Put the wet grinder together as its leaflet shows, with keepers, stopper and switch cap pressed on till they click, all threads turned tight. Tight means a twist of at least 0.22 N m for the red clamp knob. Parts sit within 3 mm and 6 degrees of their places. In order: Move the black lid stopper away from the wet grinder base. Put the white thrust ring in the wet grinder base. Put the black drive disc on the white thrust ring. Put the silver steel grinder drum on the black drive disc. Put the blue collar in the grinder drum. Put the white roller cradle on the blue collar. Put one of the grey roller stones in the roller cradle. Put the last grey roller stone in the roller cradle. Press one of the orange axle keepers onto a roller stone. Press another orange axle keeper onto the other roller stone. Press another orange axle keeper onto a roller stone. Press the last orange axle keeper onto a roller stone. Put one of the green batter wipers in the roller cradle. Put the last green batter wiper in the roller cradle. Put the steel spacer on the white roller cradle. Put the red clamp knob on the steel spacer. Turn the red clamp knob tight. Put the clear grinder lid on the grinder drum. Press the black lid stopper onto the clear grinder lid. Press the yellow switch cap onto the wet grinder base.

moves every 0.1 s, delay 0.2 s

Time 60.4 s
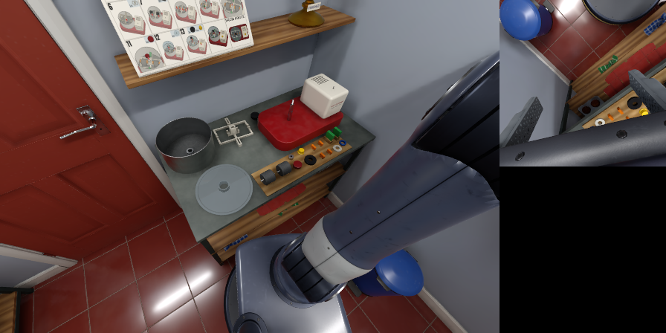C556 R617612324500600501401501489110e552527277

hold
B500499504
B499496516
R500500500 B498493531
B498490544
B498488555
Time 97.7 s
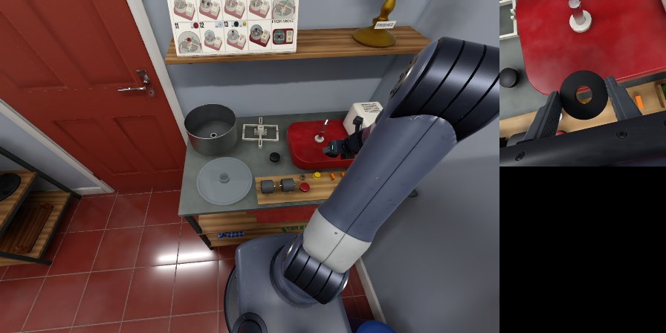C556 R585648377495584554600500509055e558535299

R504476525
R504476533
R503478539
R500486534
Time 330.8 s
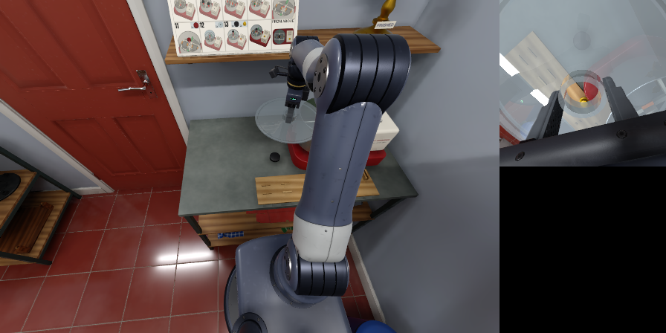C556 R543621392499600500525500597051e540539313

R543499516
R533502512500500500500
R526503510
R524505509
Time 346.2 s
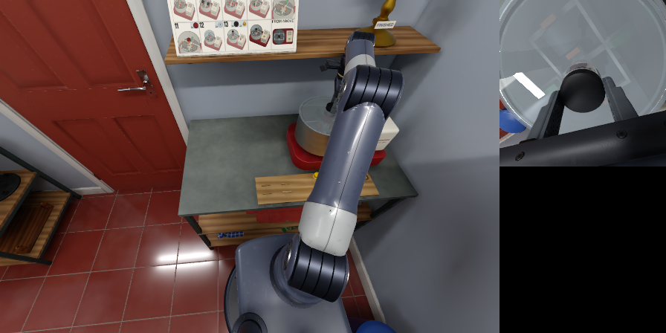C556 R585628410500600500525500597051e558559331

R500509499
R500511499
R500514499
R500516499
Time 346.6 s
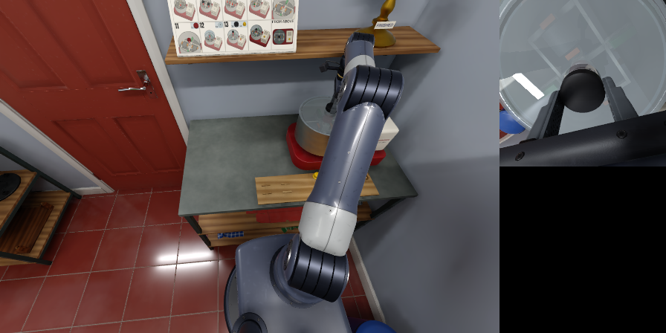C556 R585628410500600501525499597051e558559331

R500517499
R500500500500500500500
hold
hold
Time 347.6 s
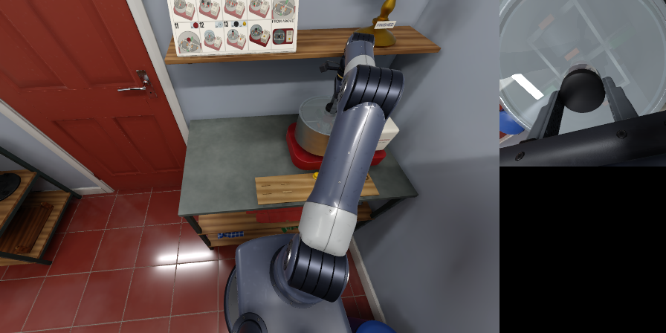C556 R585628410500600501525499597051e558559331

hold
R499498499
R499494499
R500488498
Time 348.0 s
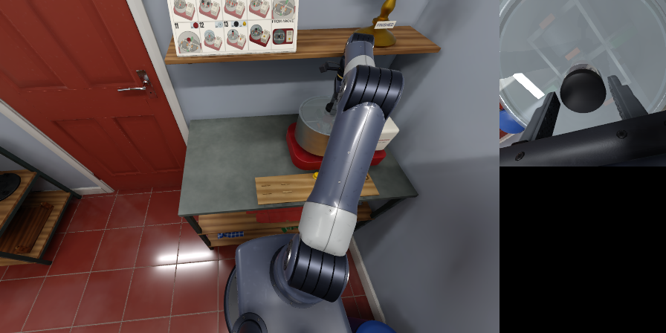C556 R585629410500600500525500597063e558559331

R499483495501503501500
R498482490503507501482
R494487480506516501500
R491494470509524502500
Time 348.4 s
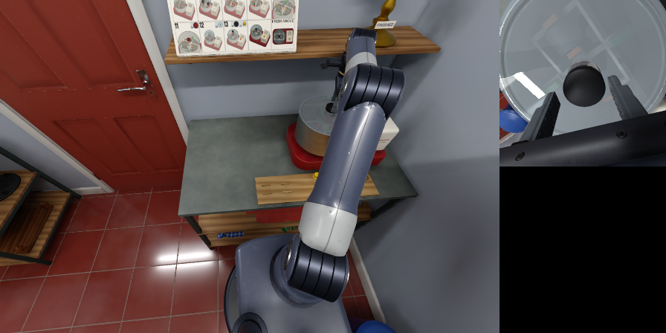C556 R585623408500600502530498595062e557555327

R491499469509525503500
R492501473508522504500
R492503471509523505500
R491503468510525506500
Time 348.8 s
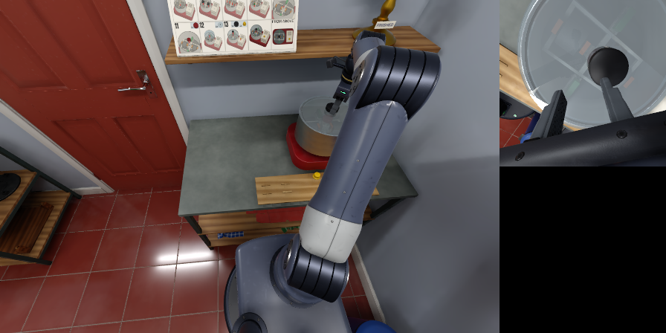C556 R581622397498599514558490581045e553541312

R491502471508523506500
R493502477506518505500
R496503482505513504500
R497503485504512504500
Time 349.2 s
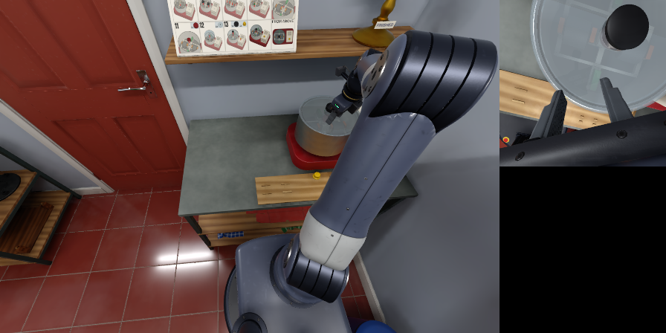C556 R578623384497596529585487551045e549532297

R499504483504513506500
R501506480506515507500
R501506483505513505500
R501507487503510504500
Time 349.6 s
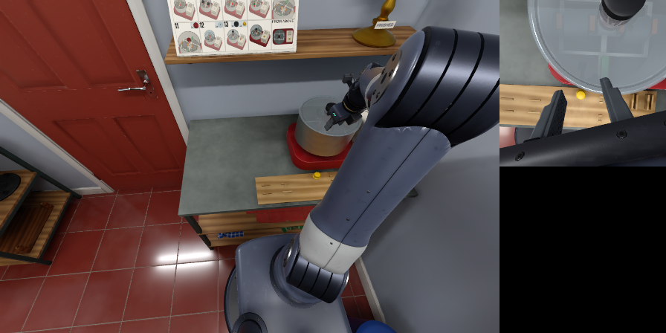C556 R577625377496593537594491532045e547529289

R500518488503509504500
R501530488504508504500
R501540489503507504500
R500545492502506503500
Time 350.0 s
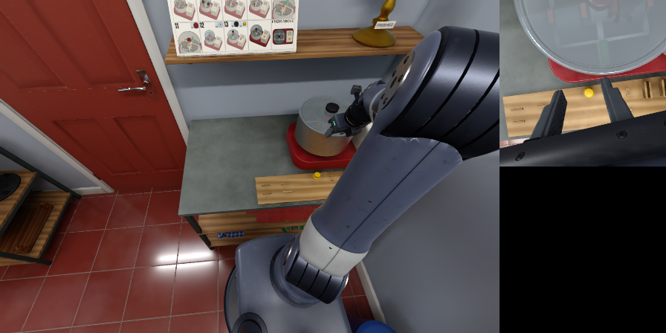C556 R577634371496590543598496517045e548529288

R500546495501504502500
R500546496501502501500
R500545497501502501500
R499545497
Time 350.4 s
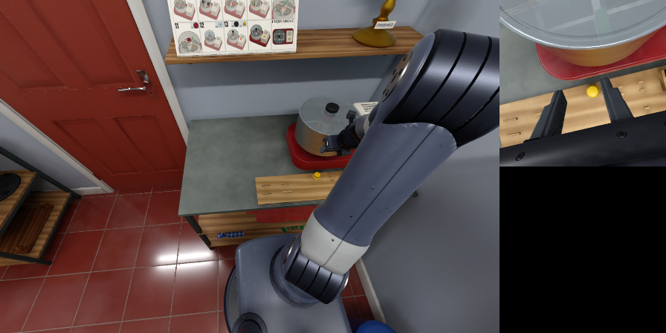C556 R578654369496589545599499511045e555534299

R499542498
R500539499
R500529499
R500519499
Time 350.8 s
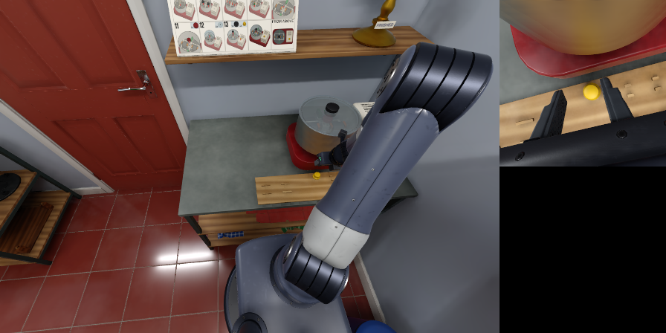C556 R577673368495589545600500510045e563544312

R499508499
R500502500
hold
hold
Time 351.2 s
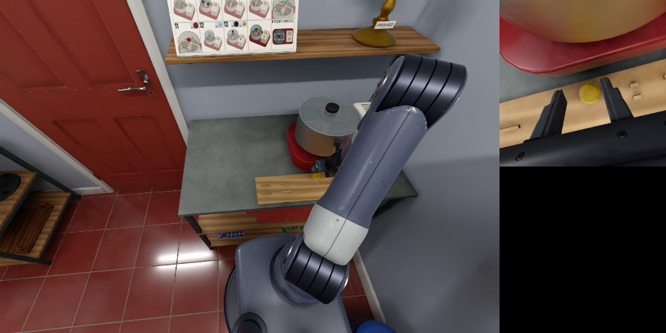C556 R577678368496589545600500510045e565547316

R500504499
R501511499501501500500
R501518499
R501521498
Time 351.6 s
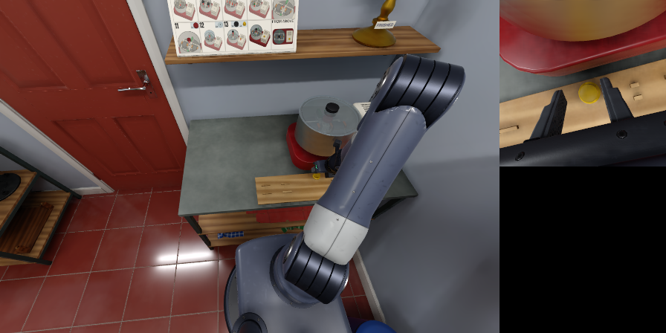C556 R578681368496589546600500509045e566549317

R501517499
R501512499
R500506499
R500501500500500501500
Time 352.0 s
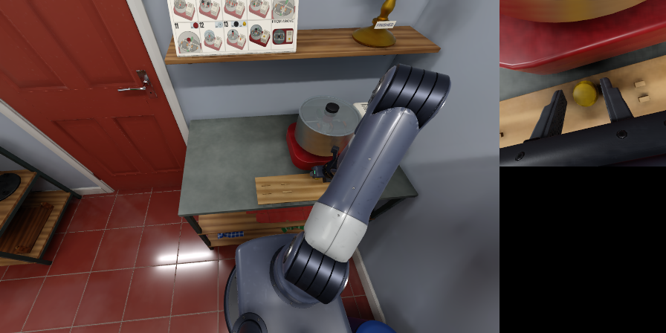C556 R578688368496589546600500509045e569555322

R500499500
R500499499500500500470
hold
hold
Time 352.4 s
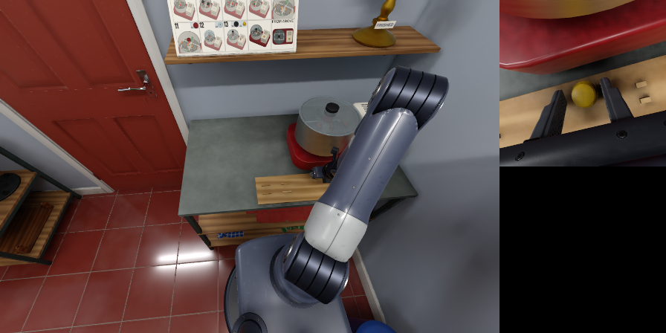C556 R578689368495589546600501509035e570556322

R500500500
hold
hold
hold
hold
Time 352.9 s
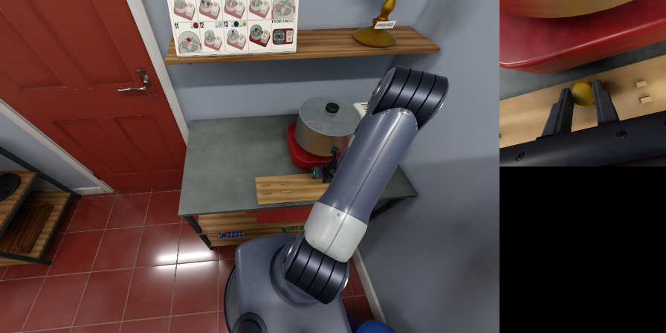C556 R578689368496589546600500509026e570555322

R500494500
R501486500
R504479498
R507476498
R508480498
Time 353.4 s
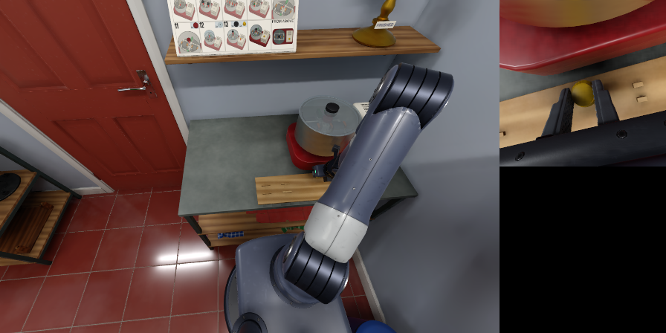C556 R579682367496589546600500509026e568551319

R509484499
R515479502
R522472503
R529465504
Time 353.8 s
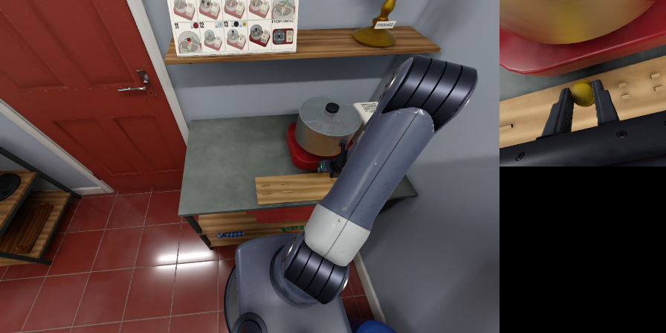C556 R585673368495589546600500509026e567546312

R533462506
R532464506
R527470505
R523475505
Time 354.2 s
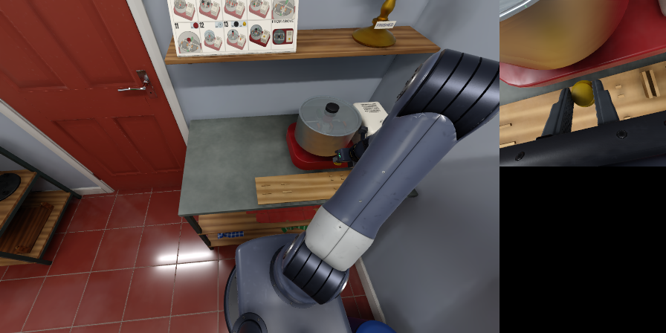C556 R598657370495589546600501509026e567540303

R521477505
R525473509
R531467513
R534466517
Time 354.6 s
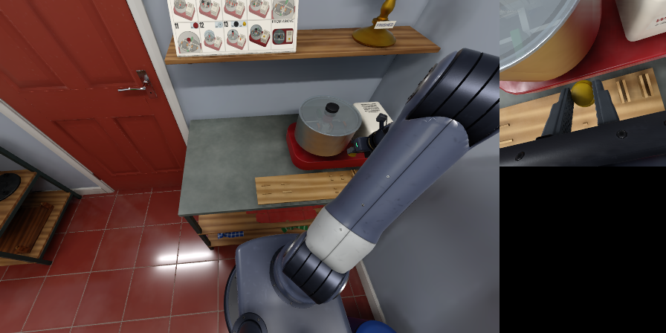C556 R608647373495589546600501509026e568539300

R535467522
R531474525
R525481526
R517488522
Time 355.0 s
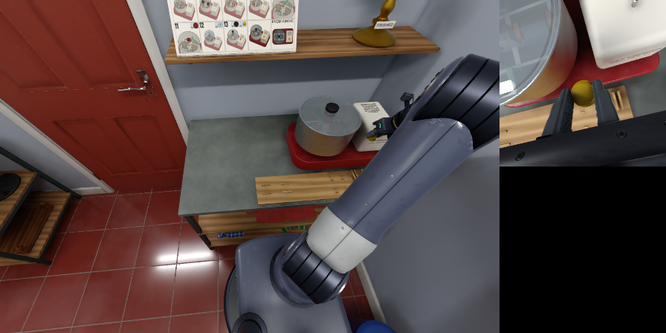C556 R624633384495589545600501509026e573543302

R510494517501501500500
R511494519
R513493524
R514495526
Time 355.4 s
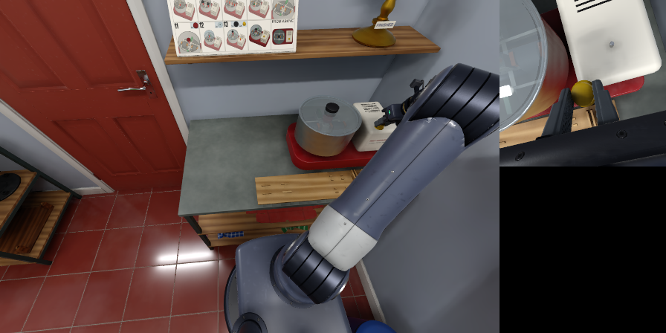C556 R629630391495589546600501508026e577548308

R513497525
R508501515
R503504506
R501503501
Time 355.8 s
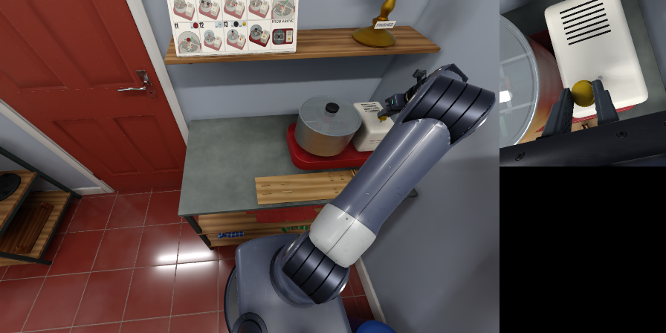C556 R634629401495589546600501509026e581556314

hold
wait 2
R500499499
R502501501
R503502502
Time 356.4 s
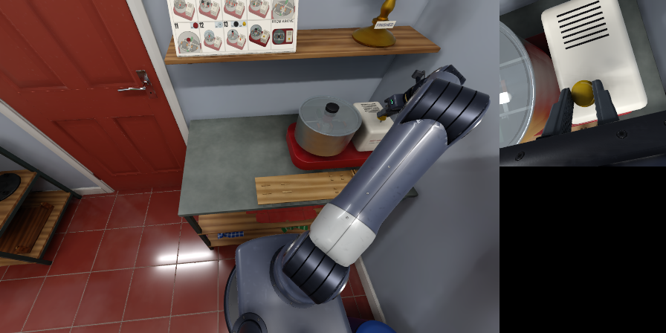C556 R635630402495589546600501508026e582557315

R504502502
R504502501
R503502501
R503502502
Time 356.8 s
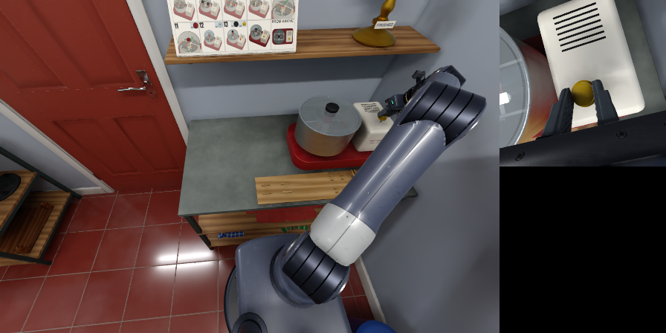C556 R637631403495589546600501508026e583559316

R504502502
R504503501
R503502501
R502503501
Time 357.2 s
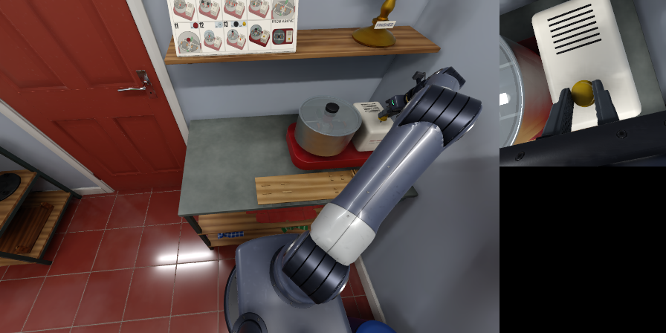C556 R639633404495589546600501508026e585562317

R501504500
R500504500
R499504499
R499504499
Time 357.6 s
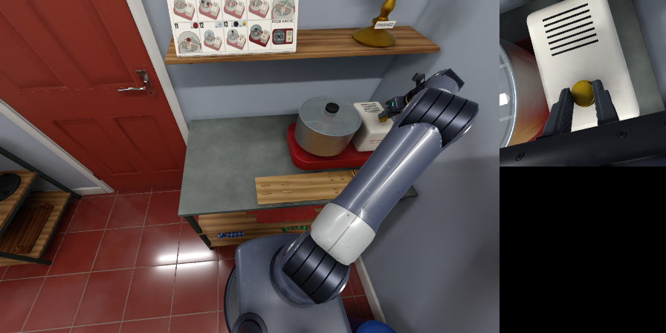C556 R639635405495589546600501508026e586563318

R499505499499500500500
R499508499
R499508500
R499505499
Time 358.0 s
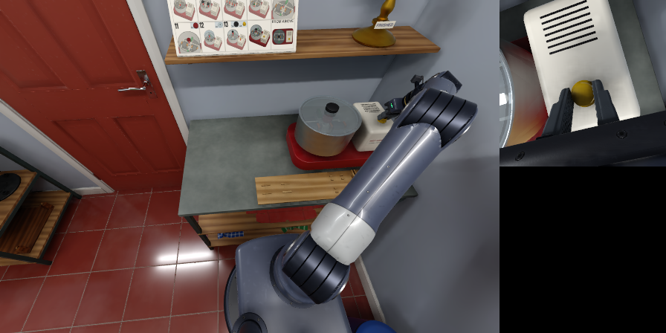C556 R639637404495589545600501508026e586564318

R499505499
R499508499
R499510499
R498512500
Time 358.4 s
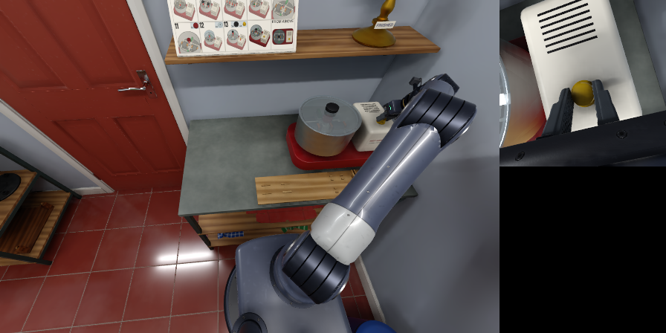C556 R640638405496589546600500508026e586564319

R498514500
R500500500500500500500
R499500500499500500500
hold
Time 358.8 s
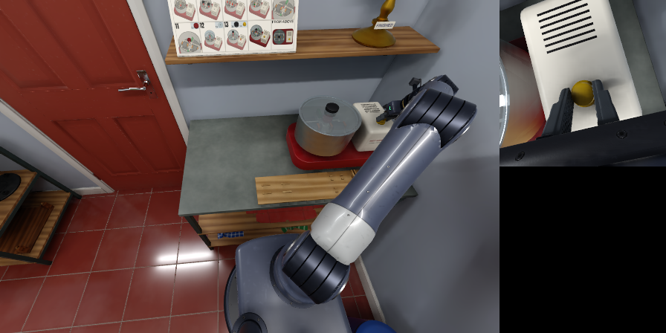C556 R639638404496588547600500508026e586564318

hold
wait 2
R499500500500499501510
hold
hold
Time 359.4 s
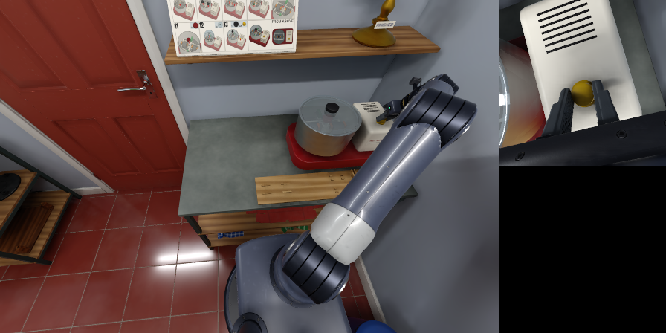C556 R639638404496589546600500508027e586564318

R499499499
hold
R499494499
R499488499
R497481497
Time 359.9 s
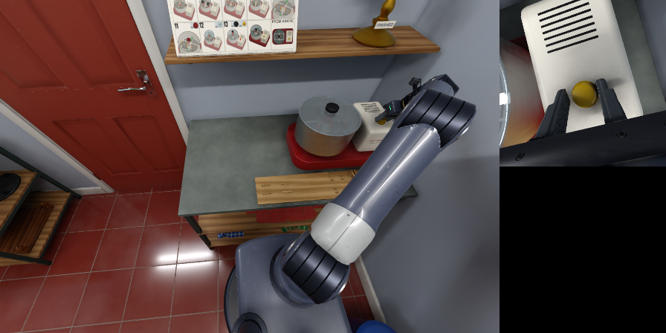C556 R639638404495589546600501509036e586564318

R494476494
R489478489
R485484484
R484488483
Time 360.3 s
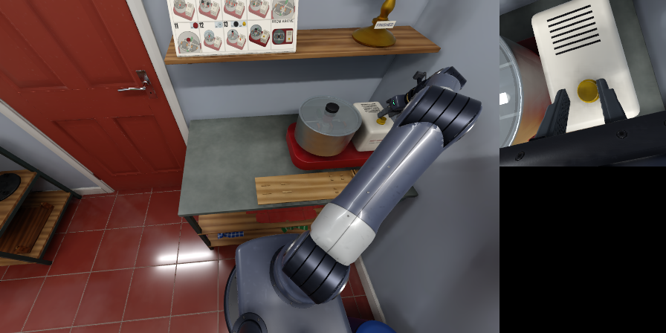C556 R637630403495589546600501509036e583558315

R484491484499500500500
R483492481
R480492476
R482493476
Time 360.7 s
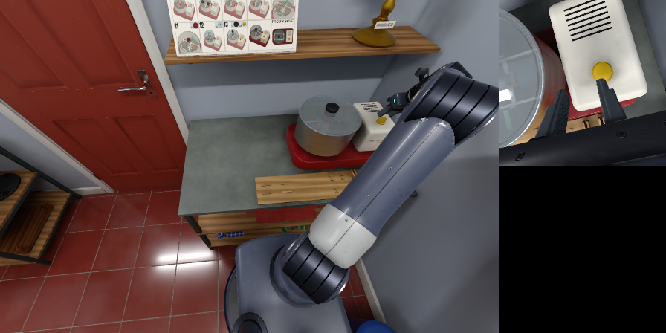C556 R630625395495589545600501509036e577549309

R487497481
R490498482
R489496480
R490493482
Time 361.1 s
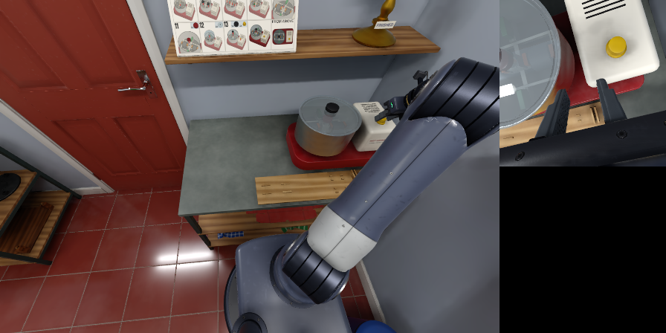C556 R624623387495589545600501509036e571542302

R493493487
R495495491
R496498493
R498499496
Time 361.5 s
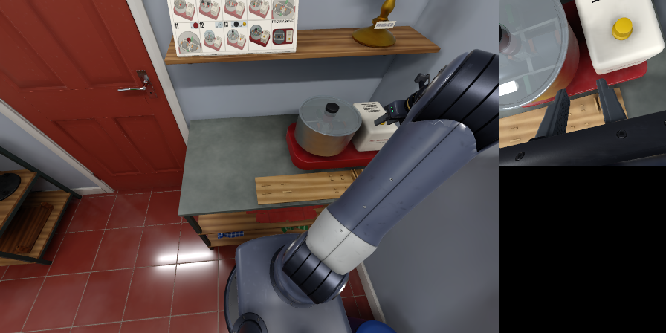C556 R620621380495589545600501509036e568538297

R499499498
hold
hold
hold
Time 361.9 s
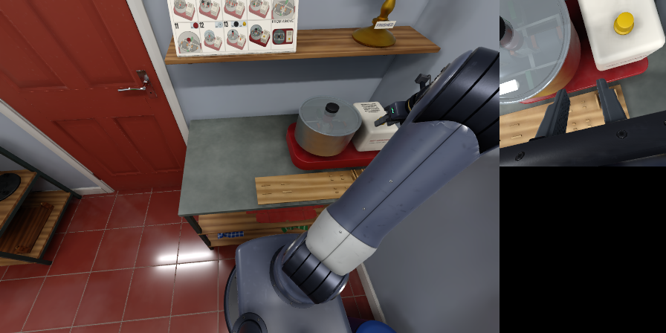C556 R620620379495589545600501509036e567537296

hold
R500500500
hold
hold
